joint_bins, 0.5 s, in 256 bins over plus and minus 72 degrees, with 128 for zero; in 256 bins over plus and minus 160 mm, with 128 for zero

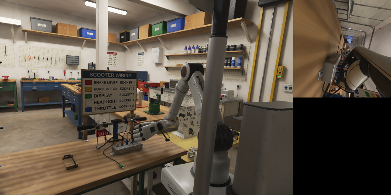R joints 5 33 119 -74 -92 -13, 554 220 61, 58 69 -43, -73 68 11, 0, tips 24 52 154, 26 80 157, 9 63 92, -14 60 82, -31 58 74. Torso joints 512. Camera -478 556 522, 91 -38 -16, -38 -92 5

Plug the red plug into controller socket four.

128 129 128 128 128 127 0 129 134 125 130 122 123 128 129 127 127 129 128 128 129 127 128
